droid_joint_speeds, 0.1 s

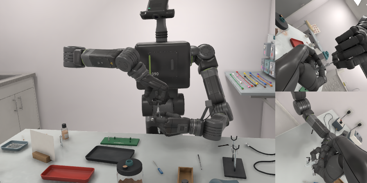R joints 100 35 -96 94 124 -60 -45, 439 -39 205, 0 4 -100, -11 99 4, 0, tips 18 37 106, 19 54 108, 6 45 63, -10 42 56, -21 41 51. L joints 33 10 -27 74 118 -72 14, 433 -49 173, -67 -72 18, -73 68 0, 0, tips 18 -35 106, 19 -55 108, 7 -45 63, -10 -43 56, -22 -42 51. Torso joints 369. Base. Camera 1378 -68 502, -97 -5 -24, -4 100 -4

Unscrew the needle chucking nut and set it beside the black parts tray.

[-0.03, -0.44, 0.08, -0.72, 0.47, -0.97, -1.32, 1.00, 0.000, 0.000, 0.000, 0.000, 0.000, 0.000, 0.000, 0.000, 0.000, 0.000, 0.000, 0.000, 0.000, 0.000, 0.000, 0.01, 0.01, 0.00, 0.07, -0.01, 0.02, 0.07, 1.00, 0.000, 0.000, 0.000, 0.000, 0.000, 0.000, 0.000, 0.000, 0.000, 0.000, 0.000, 0.000, 0.000, 0.000, 0.000, -0.022, 0.000, 0.000, 0.00]
